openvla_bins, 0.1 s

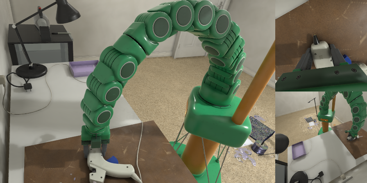R -162 231 722, -15 82 55, 97 1 26, 53. Camera 1388, 15 -83 -54

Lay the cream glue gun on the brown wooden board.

128 128 129 128 128 128 206
